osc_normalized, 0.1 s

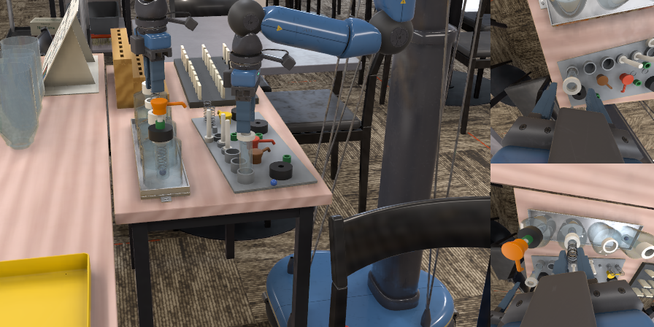R 564 103 202, 0 0 -100, 31 -95 0, 21. L 383 228 150, 0 0 -100, -34 -94 0, 58. Base. Camera 664 1560 697, -19 -88 -43, -98 20 1

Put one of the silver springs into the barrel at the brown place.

[-0.002, 0.001, -0.019, 0.000, 0.000, 0.000, 0.62, -0.003, 0.003, -0.026, 0.000, 0.000, 0.000, -0.22, 0.000, 0.000, 0.000]
